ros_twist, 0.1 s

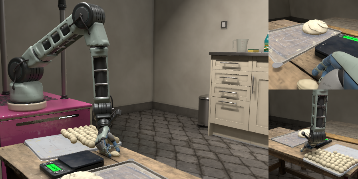R 844 47 515, 59 21 -78, 33 -94 0, 31, tips 13 9 105, 12 69 105, 5 37 63, -8 34 55, -18 32 50. Camera 1737 -630 921, -74 65 -13, 66 75 1

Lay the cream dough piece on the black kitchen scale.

twist: {linear: {x: 0.000, y: 0.000, z: 0.000}, angular: {x: 0.00, y: 0.00, z: 0.00}}
gripper: {position: 0.024}
thumb: {thumb_x: -0.002, thumb_y: 0.077, thumb_z: 0.000}
index: {index_x: 0.000, index_y: -0.089, index_z: 0.000}
middle: {middle_x: 0.000, middle_y: 0.000, middle_z: 0.000}
ring: {ring_x: 0.000, ring_y: 0.000, ring_z: 0.000}
little: {little_x: 0.000, little_y: 0.000, little_z: 0.000}
